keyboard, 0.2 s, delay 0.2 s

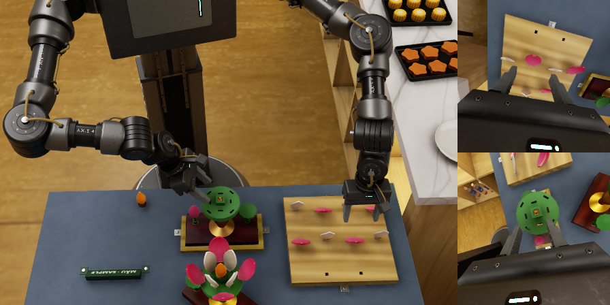R -84 1206 848, 52 85 1, -4 3 -100, 50. L 322 1238 780, 0 99 -12, -100 0 -2, 67. Base. Camera 1382, -1 78 63, 100 2 0

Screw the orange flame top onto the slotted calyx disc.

R> a39 f19 w18 i2 e6 j6
